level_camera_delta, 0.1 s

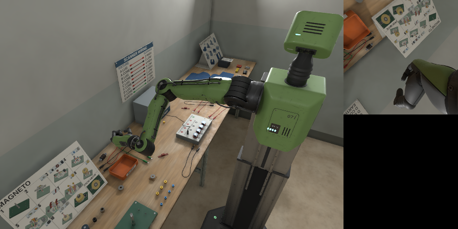R -265 727 822, -25 3 97, -93 28 -25, 13, tips 17 27 106, 17 67 108, 6 43 74, -10 40 66. Base. Camera 1059, -1 61 79, 100 1 0

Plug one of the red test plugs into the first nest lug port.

R500501501500500500499t500500500i500500500m500500500r500500499 B500500458
